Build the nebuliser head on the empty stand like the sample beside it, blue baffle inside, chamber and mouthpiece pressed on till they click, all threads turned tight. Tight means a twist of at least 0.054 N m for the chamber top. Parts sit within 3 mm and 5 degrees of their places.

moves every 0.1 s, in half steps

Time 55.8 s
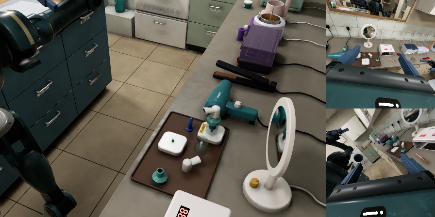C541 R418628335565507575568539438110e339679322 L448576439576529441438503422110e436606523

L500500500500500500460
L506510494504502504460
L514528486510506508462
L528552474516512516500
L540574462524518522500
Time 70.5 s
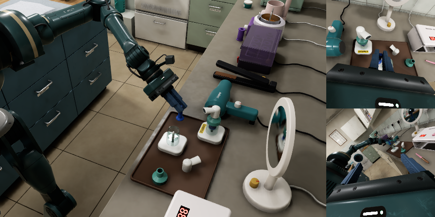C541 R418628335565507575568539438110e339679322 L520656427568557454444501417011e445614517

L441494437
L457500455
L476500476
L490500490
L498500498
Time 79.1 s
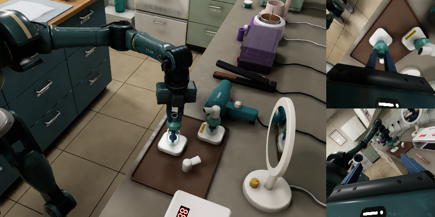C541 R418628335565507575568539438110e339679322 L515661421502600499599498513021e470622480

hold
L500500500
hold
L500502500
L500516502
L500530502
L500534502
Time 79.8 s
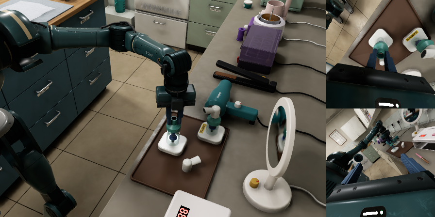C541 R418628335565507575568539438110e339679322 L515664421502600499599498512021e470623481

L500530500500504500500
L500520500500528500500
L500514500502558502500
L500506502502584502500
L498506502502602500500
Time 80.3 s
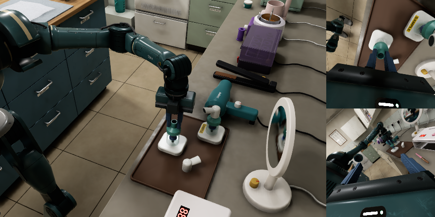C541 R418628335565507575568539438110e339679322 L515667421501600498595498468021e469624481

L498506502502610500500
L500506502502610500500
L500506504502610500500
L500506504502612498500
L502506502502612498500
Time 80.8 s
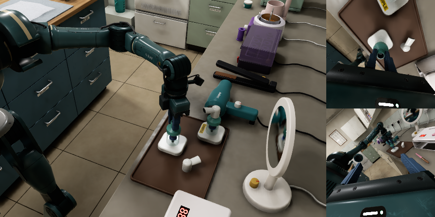C541 R418628335565507575568539438110e339679322 L515667421502600499526498404021e469624481

L502506502502612500500
L502506502502612500500
L502506502500612500500
L502506502500610500500
L502506500502610500500
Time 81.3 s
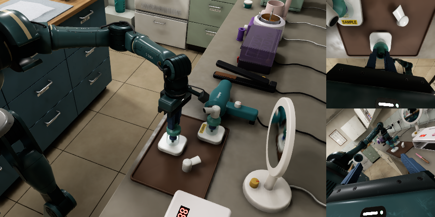C541 R418628335565507575568539438110e339679322 L515668422501600499435500424021e469623482

L502506500502612498500
L502506500500612500500
L502506498500612500500
L502506498502612500500e500494500
L502506498502612498500
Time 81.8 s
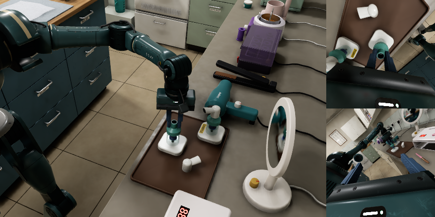C541 R418628335565507575568539438110e339679322 L515668422501600499401501513021e469623482

L502506498500610500500
L500506498500612500500
L500506498500612500500
L500506496502612500500
L498504496502612498500
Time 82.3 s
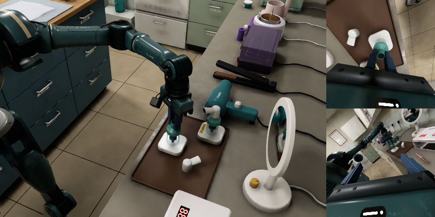C541 R418628335565507575568539438110e339679322 L515668422501600499455501589021e470622481

L498504498500612498500
L498502498500612500500
L498502498502612500500
L498500498502608500500
L498498498500596500500
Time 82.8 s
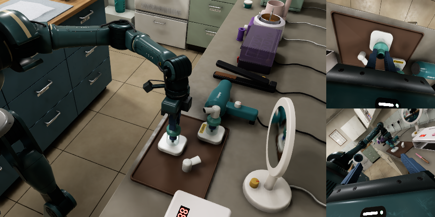C541 R418628335565507575568539438110e339679322 L515668421502600499548500588021e469622481

L498498500500578500500
L498498500500546500500
hold
hold
L498498500502500500500
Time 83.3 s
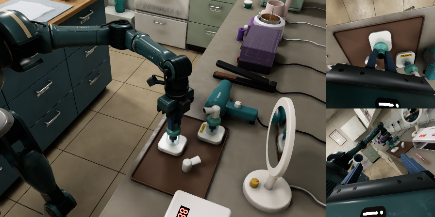C541 R418628335565507575568539438110e339679322 L515668421502600498570500571021e469622482

hold
hold
L498498500500500500510
hold
hold
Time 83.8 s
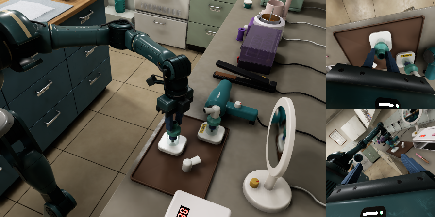C541 R418628335565507575568539438110e339679322 L515668421502600499571500571031e469621482

hold
L500500500500494500500
L500500500500470500500
L502500500500442500500e500494500
L502502500500414500500
L502500500498396500500
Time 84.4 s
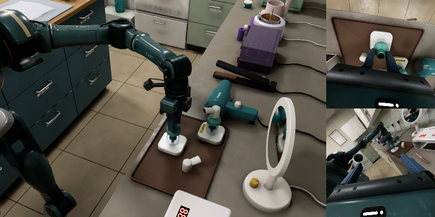C541 R418628335565507575568539438110e339679322 L515668421502600499540500592031e470621481

L500502500498386500500
L500502500498384500500
L500502500498386502500
L502500500498386500500
L502500500498384500500
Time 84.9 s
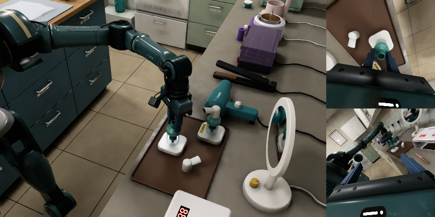C541 R418628335565507575568539438110e339679322 L515668421501600499452502588031e470622481

L500500500498384500500
L500500500498386502500
L500500500500386502500
L500500500500384500500e500498500
L500500500500384500500
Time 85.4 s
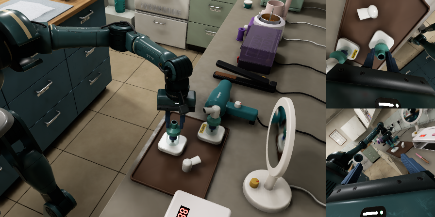C541 R418628335565507575568539438110e339679322 L516668421501600499400501494031e470623481

L500500502498386500500
L500500502498386500500
L500500500498386500500
L500500500498384500500
L500500500498384500500
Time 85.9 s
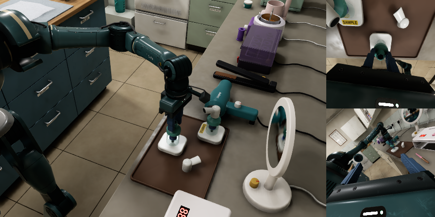C541 R418628335565507575568539438110e339679322 L516668421502600499444500417031e469624481

L498500500500388500500
L498500500500402502500
L500500500498420500500
L502500500498452500500
L500500500500482500500
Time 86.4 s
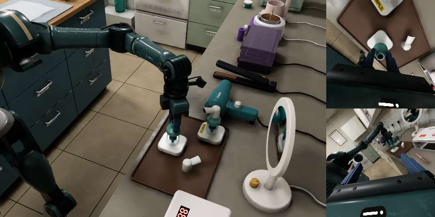C541 R418628335565507575568539438110e339679322 L515668421502600499526498404031e469624481

hold
L500500500500502500486
hold
L500500500500500500500
hold
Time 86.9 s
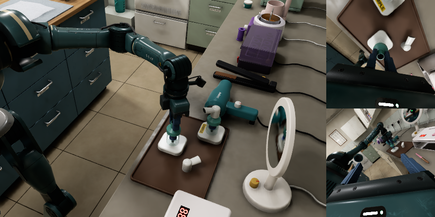C541 R418628335565507575568539438110e339679322 L515668422502600499529498404021e469625481

L500500500500504500500
L500502500500528500500
L500502500500558500500e502492500
L500504500502584500500
L502504500502602500500
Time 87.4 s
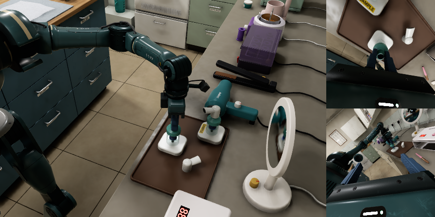C541 R418628335565507575568539438110e339679322 L515668421502600499502499400021e469623481

L502506500502610500500
L502506500502610498500
L502506500502610498500
L502506500502610498500
L502506500502612500500
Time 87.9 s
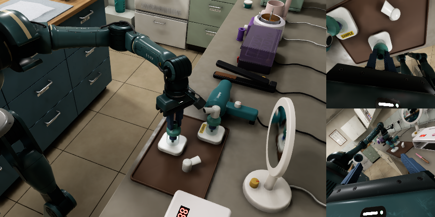C541 R418628335565507575568539438110e339679322 L515668421501600499419500442021e469623481

L502506500502612498500
L502506500502610498500
L502506500502610498500
L504506500502612498500
L504506500502612498500
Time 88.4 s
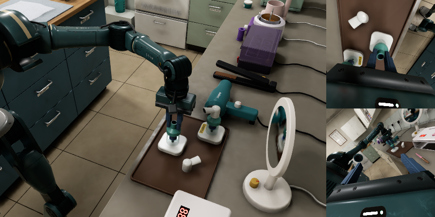C541 R418628335565507575568539438110e339679322 L515668421501600498411501545021e469623481

L504506500502610498500
L504506500502610498500
L504506500502612498500
L504506498500612498500e500492502
L504506498500610498500
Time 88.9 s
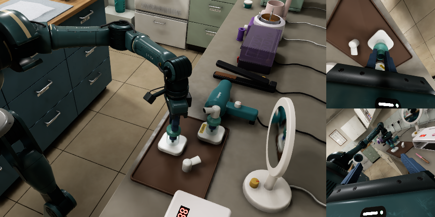C541 R418628335565507575568539438110e339679322 L515668421501600499489501599021e470622481

L504506498500608498500
L502506498500596498500
L502504498500578498500
L502504498500562498500
L500504498500548500500
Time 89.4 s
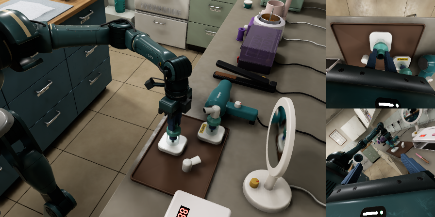C541 R418628335565507575568539438110e339679322 L515669421502600499561500579022e469621482

L500504498500528500500
hold
hold
L500504500500500500513
hold
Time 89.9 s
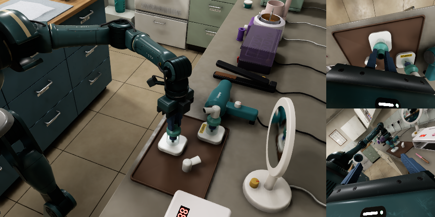C541 R418628335565507575568539438110e339679322 L515669421502600499571500571021e469621482

hold
hold
L500496500
L500478500500498500500
L502460496500492500500
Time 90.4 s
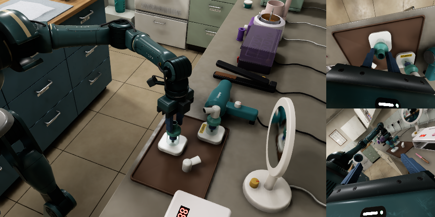C541 R418628335565507575568539438110e339679322 L515668421502600499570500571034e469621482

L508462478500468500500
L518480458500442500500
L525502444502426500500
L527516440500418502500
L525522440500416500500
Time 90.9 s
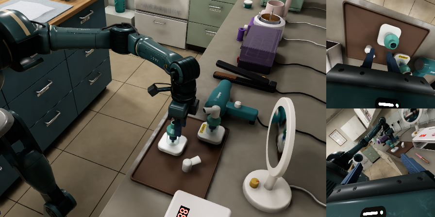C541 R418628335565507575568539438110e339679322 L520664411501600499528500596034e473620469

L525524440500416500520
L525536442500422500500
L523548450500432500500
L512550470500458500500
L506542488500482498500
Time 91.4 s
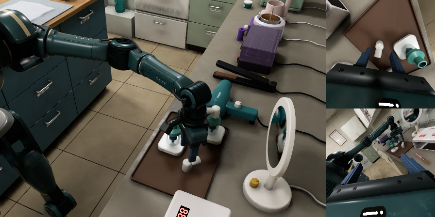C541 R418628335565507575568539438110e339679322 L526674398500600500467500594054e473623452

L502528498
L500514500
L500504498498500500500
hold
hold
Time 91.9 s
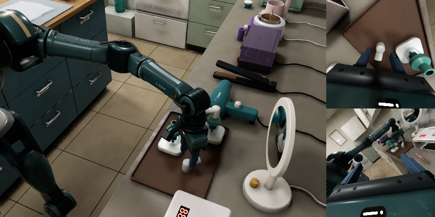C541 R418628335565507575568539438110e339679322 L526677398501600499464501593054e473625452

hold
L500512502500500500497
L500526502500500500488
L500540500
L502546498
L500542500
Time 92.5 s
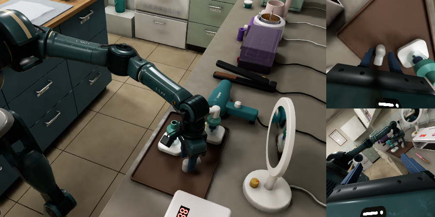C541 R418628335565507575568539438110e339679322 L526685398500600499465501593042e473628451

L500532500
L500516500
hold
L502500500500498500500
L500500500500498500476
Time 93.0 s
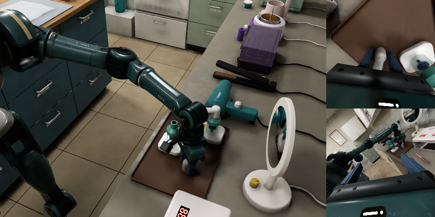C541 R418628335565507575568539438110e339679322 L526689398501600499464501593042e472630451

L500500500
hold
hold
hold
hold
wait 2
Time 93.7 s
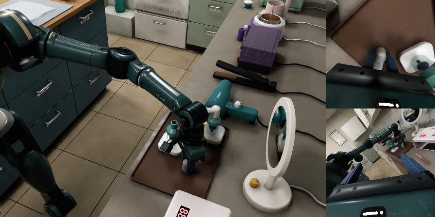C541 R418628335565507575568539438110e339679322 L526689398501600499464501593028e472630451

L500478500500496500500
L500454502500486500500
L498440506498458500500
L496442508500428502500
L496448510500412502500
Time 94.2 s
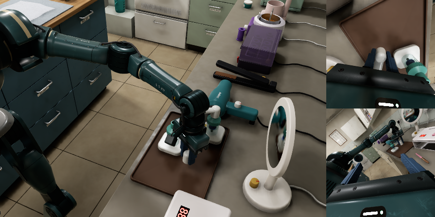C541 R418628335565507575568539438110e339679322 L526679399500600499439501579028e473626453

L496450512500410500500
L494452512500408500500
L494452512500408500500
L494454512500408502500
L496454512502408502500
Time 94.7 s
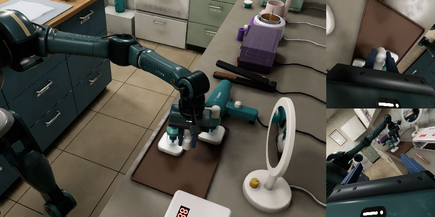C541 R418628335565507575568539438110e339679322 L524667401501600499402501518028e474622457

L496452512502408500500
L494454512502408500500
L492462518500408500500
L492468524500408500500
L488480532500408500500
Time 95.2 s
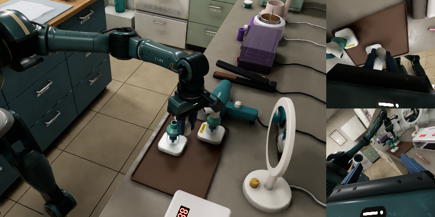C541 R418628335565507575568539438110e339679322 L523655406500600499425500434028e474618461

L484488538500408502500
L481498544500408502500
L481500544500408502500
L481500544502410500500
L482500542502414500500
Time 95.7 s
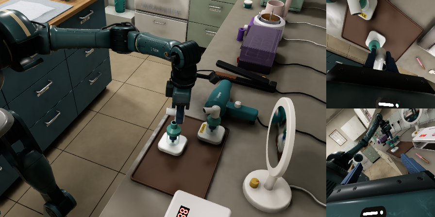C541 R418628335565507575568539438110e339679322 L518654417500600499497499400028e472620473

L486510532500434502500
L492518522500458502500
L496516510500480500500
L498508502
L500504500
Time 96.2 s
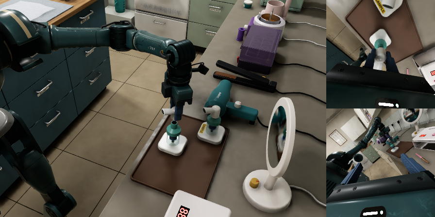C541 R418628335565507575568539438110e339679322 L516657422500600499531499405028e470622479

hold
hold
hold
L498514500
L498528500
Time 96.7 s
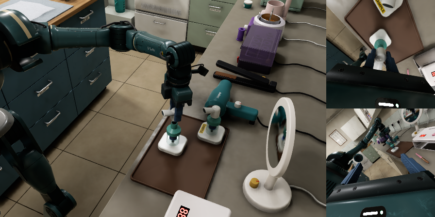C541 R418628335565507575568539438110e339679322 L515659422500600499531499405028e470622479

L500534502
L500528502
L500528500
L500532500
L500536502
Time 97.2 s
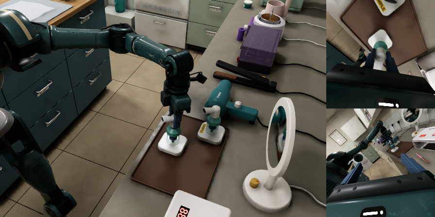C541 R417628335565507575568539438110e339679322 L515665422500600498531498405028e470625480

L500538502
L500536502
hold
hold
L500516502502500502500
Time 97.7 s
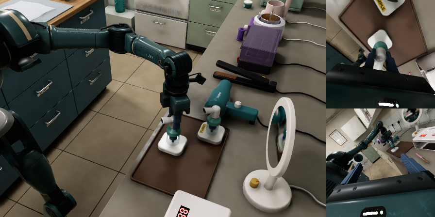C541 R417628335565506575568539438110e339679322 L515666422501600498531498405028e469625480

L500504500500500500500
L500498500
L500496500
L500494500
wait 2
L500500500
hold
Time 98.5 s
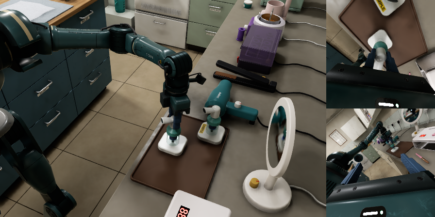C541 R418628335565507575568539438110e339679322 L515666422501600498531498405028e469625481

hold
hold
L500500500500500500513
hold
hold
hold
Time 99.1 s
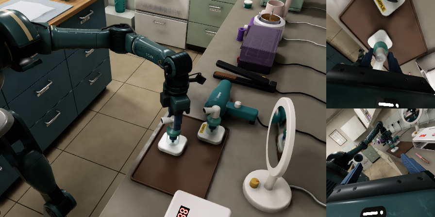C541 R418628335565507575568539438110e339679322 L515666422501600498531498405041e469625481

L500492500
L498476502
L496460506500508494500
L492456516500522482500
L488462526500534470500
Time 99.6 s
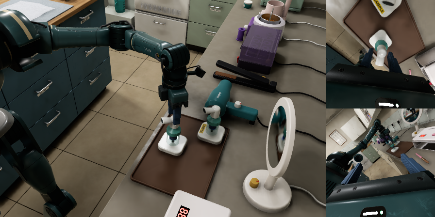C541 R418628335565507575568539438110e339679322 L514659423507600498524496403041e469623483

L484474532500542464500
L482486532500548462514
L482490530500548462500
L482490530498546462500
L482488528494546462500
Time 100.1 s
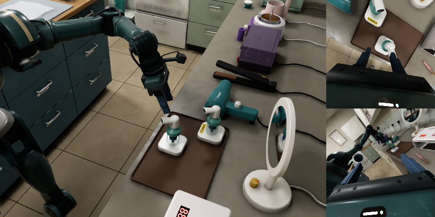C541 R418628335565507575568539438110e339679322 L510654431538592489483496402055e458619503

L482488526490546464500
L480488524486544468500
L478488522482544472500
L478488520480544472500
L478488520480542472500e407460553
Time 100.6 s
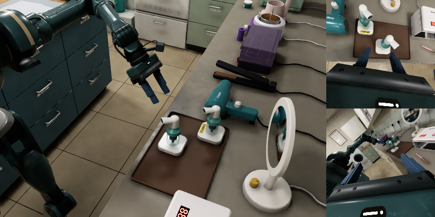C541 R418628335565507575568539438110e339679322 L505651437553575461444496417055e436608523

L476486518480542474500
L478486516482538476500
L484488514486528480500
L490492508490518486500
hold
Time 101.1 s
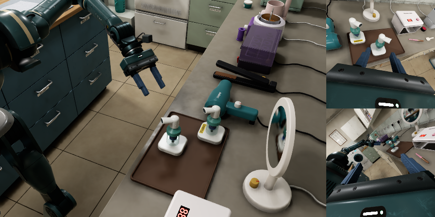C541 R418628335565507575568539438110e339679322 L500648441552557437423499436055e420603529

L500500500500504498500
L500500500500502500500
L500500500
hold
hold
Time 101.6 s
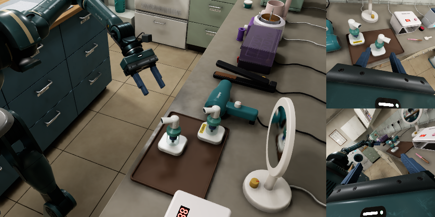C541 R418628335565507575568539438110e339679322 L499648441551557436422500438055e420603530

hold
hold
hold
hold
hold
